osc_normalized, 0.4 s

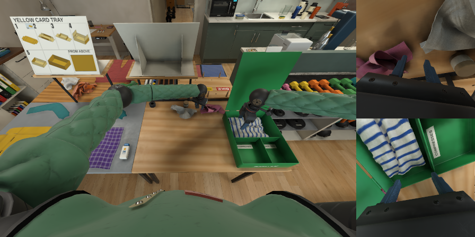R 579 -404 153, 0 0 -100, -98 18 0, 79. L 820 -179 35, 18 -11 -98, 52 86 0, 45. Base. Head 0 52. Camera 140 -7 763, 61 0 -79, 0 -100 0

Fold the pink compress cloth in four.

[0.000, 0.000, 0.000, 0.000, 0.000, 0.000, -0.44, 0.005, -0.020, -0.001, -0.212, 0.148, 0.000, 0.34, 0.000, 0.000, 0.000, 0.000, 0.000]
